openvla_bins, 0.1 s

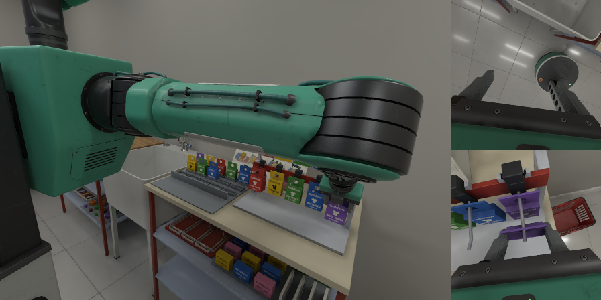R 381 185 687, 29 68 67, 79 22 -57, 61. L -755 -229 1020, -5 96 27, 92 15 -35, 110. Base. Camera 481, 6 -96 -28

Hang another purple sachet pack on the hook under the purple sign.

131 128 133 128 128 128 137 128 128 128 128 128 128 255 128 128 128
